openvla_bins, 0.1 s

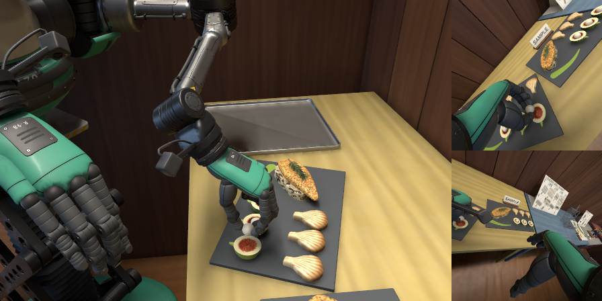R -159 85 412, 4 86 51, 85 24 -47, 96, tips 15 -12 123, 21 106 124, 4 106 125, -13 107 122, -28 104 102. L 36 125 627, 4 85 52, -97 -8 21, 12, tips 14 -33 124, 24 -61 125, 6 -60 125, -10 -43 56, -22 -42 51. Base. Camera 504, -4 -86 -51

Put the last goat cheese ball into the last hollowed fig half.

128 128 128 128 128 128 255 128 128 128 128 128 128 128 128 128 128 128 128 128 128 128 128 128 128 128 128 128 0 128 129 129 128 128 128 128 128 128 128 128 128 128 128 128 128 128 128
